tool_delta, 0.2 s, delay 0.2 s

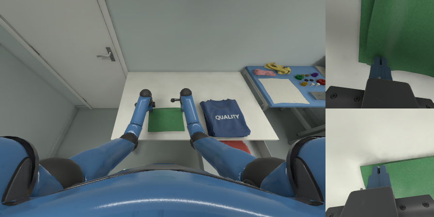R 169 781 486, 6 100 4, 3 4 -100, 4. L -98 779 476, 7 100 4, 4 4 -100, 2. Base. Head 0 57. Camera 1632, 0 84 54, 100 0 0

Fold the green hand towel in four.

R499498505499500499496 L498501507499499500498 B500500500 E501500
